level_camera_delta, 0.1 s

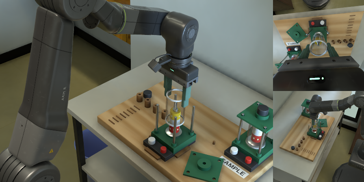R 116 743 975, 0 100 1, -67 0 75, 58. Base. Camera 946, 0 59 80, 100 0 0

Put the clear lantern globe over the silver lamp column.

R500527500500500500496 B500500500
